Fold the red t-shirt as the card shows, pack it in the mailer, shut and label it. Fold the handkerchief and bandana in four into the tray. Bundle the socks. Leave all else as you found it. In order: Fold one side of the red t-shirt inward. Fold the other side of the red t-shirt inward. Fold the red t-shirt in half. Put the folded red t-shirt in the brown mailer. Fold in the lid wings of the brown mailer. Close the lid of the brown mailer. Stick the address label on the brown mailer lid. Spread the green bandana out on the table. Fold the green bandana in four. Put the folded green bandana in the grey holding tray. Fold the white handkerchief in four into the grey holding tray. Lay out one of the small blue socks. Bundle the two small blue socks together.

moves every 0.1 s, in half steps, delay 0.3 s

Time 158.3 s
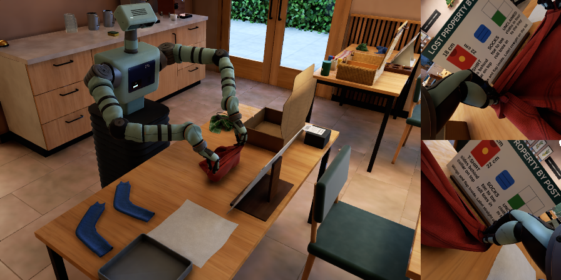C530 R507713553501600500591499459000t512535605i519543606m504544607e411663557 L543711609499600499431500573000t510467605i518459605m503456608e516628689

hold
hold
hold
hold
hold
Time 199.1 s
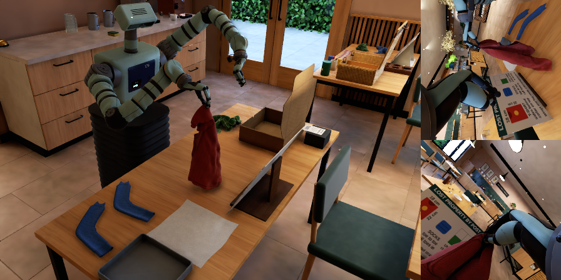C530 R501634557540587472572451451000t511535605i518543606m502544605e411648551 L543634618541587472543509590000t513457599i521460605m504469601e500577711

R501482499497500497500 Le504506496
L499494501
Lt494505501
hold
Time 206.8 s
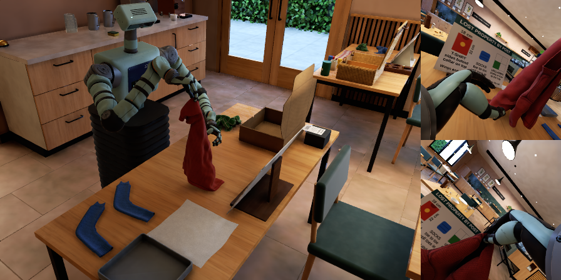C530 R487634566544585470570447452000t511535605i518543606m502544605e406651550 L502705602454524415412502548045t512489604i518432605m504432605e488694723

hold
hold
hold
hold
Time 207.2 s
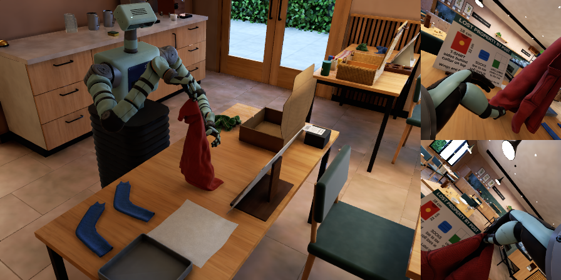C530 R487634567543585470570447452000t511535605i518543606m502544605e406652550 L502706602454524415412502548045t513489604i518432605m504432605e487694722

hold
hold
hold
hold
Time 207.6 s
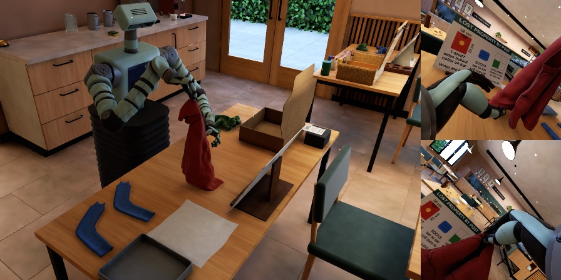C530 R487634567543585470570447452000t511535605i518543606m502544605e406652550 L502706602454524415412502548045t513489604i518432605m504432605e487694722

hold
hold
hold
hold
L496498496
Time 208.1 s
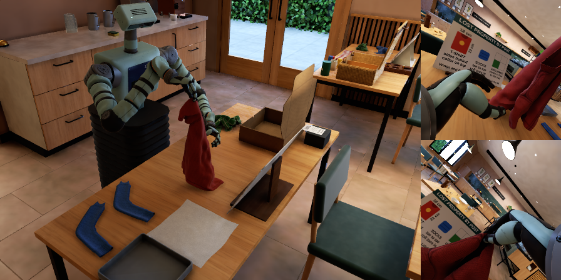C530 R487634567543585470570447452000t511535605i518543606m502544605e406652550 L502706602454524415412502548045t513489604i518432605m504432605e487694722

L491498490
L487496485
L483496481
L480498475
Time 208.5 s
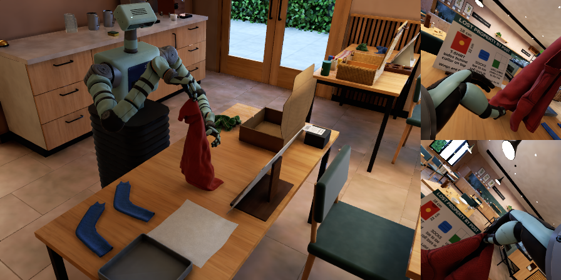C530 R487634567543585470570447452000t511535605i518543606m502544605e406652550 L502706601453524415412502548045t513489604i518432605m504432605e486695721

L479498473
L479498473500502497500
L479498473
L478498472500500500500
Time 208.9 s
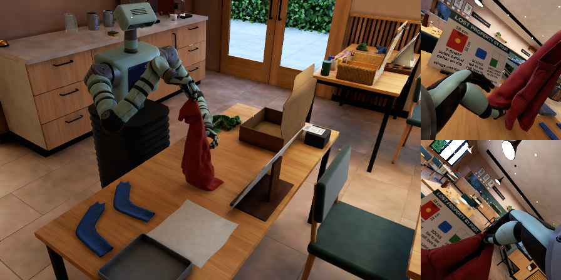C530 R487634566543585470570447452000t511535605i518543606m502544605e406652550 L497706595453524415413502548045t513489604i518432605m504432605e483698716

L478498472
L480500472
L480500472
L482502473
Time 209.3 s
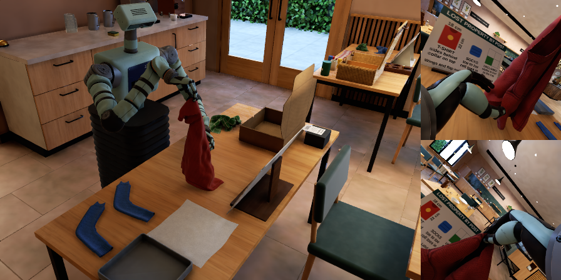C530 R487634566543585470570447452000t511535605i518543606m502544605e406652550 L493706589453524415413503549045t513489604i518432605m504432605e479700709

L482504473
L483506475
L486506478
L488504484
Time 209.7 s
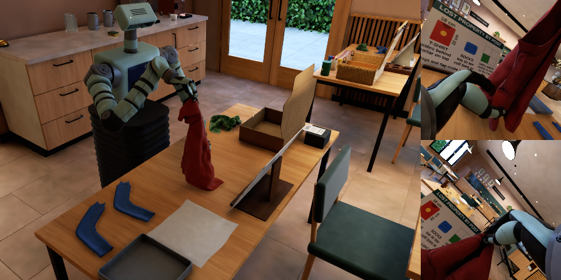C530 R487634566543585470570447452000t511535605i518543606m502544605e406652550 L489707582453524415413503549045t513489604i518432605m504432605e475701703

L492500488
L496498496
L497498500
hold
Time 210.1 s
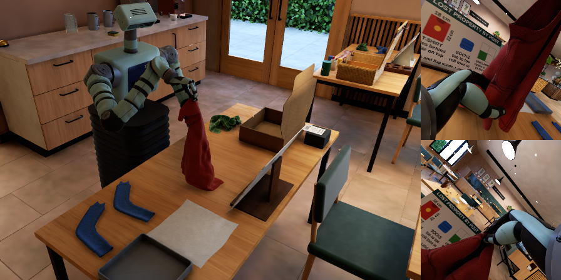C530 R487634566543585470570447452000t511535605i518543606m502544605e406652550 L486709577453524415413503549045t513489604i518432605m504432605e473701698

hold
hold
hold
hold
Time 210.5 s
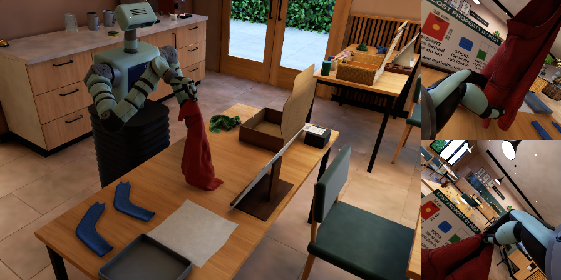C530 R487634566543585470570447452000t511535605i518543606m502544605e406652550 L486709577453524415413503549045t513489604i518432605m504432605e472701698

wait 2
Lt500496500i500504500m500504500
Lt500495500i500505500m500505500
Lt500495500i500505500m500505500
Lt500496500i500505500m500505500
Lt500496500i500505500m500505500
Lt500496500i500505500m500505500
Lt500496500i500505500m500505500
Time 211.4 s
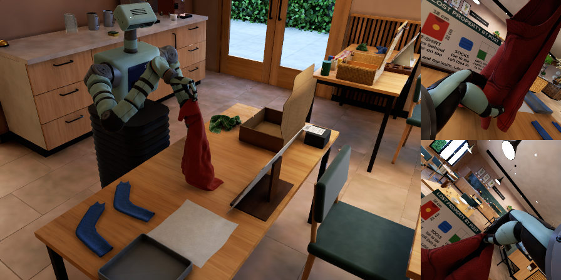C530 R487634566543585470570447452000t511535605i518543606m502544605e406652550 L486709577453524415413503549035t513485604i518437605m504437605e472701698

Lt500496500i500505500m500505500
Lt500496500i500505500m500505500
Lt500496500i500505500m500505500
Lt500495500i500505500m500505500
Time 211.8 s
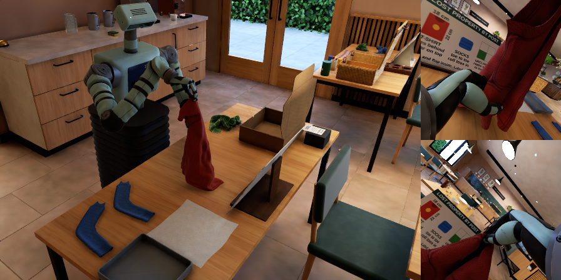C530 R487634566543585470570447452000t511535605i518543606m502544605e406652550 L486709577453524415413503549023t513480604i518444605m504444605e472701698

Li500505500m500505500
Lt500495500i500505500m500505500
Lt499495500i500505500m500505500
Lt499495500i500505500m500505500
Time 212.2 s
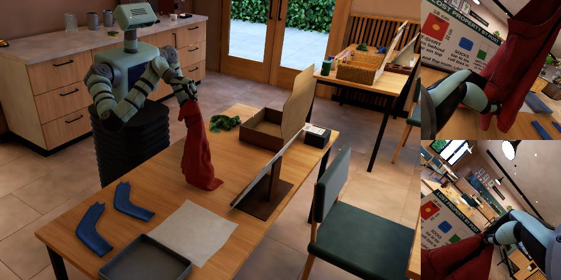C530 R487634566543585470570447452000t511535605i518543606m502544605e406652550 L486709577453524415413503549014t513476605i518450605m504449605e472701698

Lt500495500i500506500m500505500
Lt500495500i500506499m499506500
Lt500495500i500506499m499506500
Lt500493499m500505499
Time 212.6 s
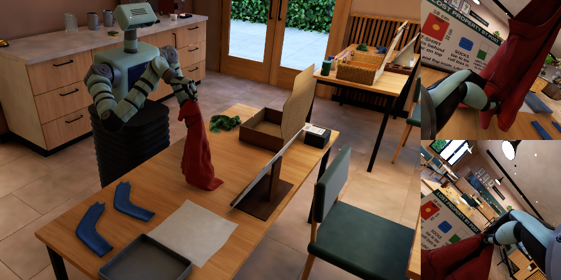C530 R487634566543585470570447452000t511535605i518543606m502544605e406652550 L486709577453524415413503549003t512470605i518455606m504455606e472701698

Lt501487496i498508497m501505497
Lt503472488i497517492m501510494
Lt505461479i496524486m502514492
Lt506460478i496526485m500514492
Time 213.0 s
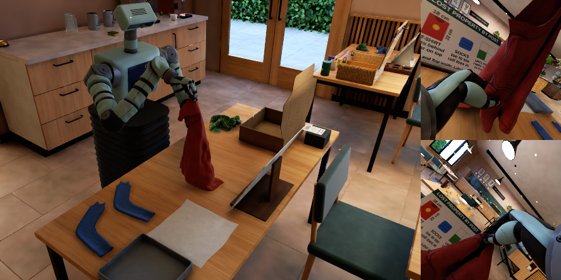C530 R487634566543585470570447452000t511535605i518543606m502544605e406652550 L486709577453524415413503549000t512471606i519458605m503459606e472701698

Lt506460477
Li496525485
hold
hold
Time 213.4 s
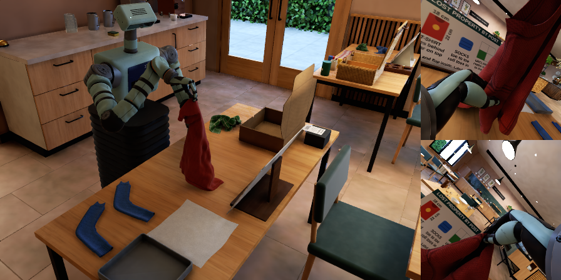C530 R487634566543585470570447452000t511535605i518543606m502544605e406652550 L486709577453524415413503549000t512468605i518459605m504461606e472701698

hold
hold
hold
hold
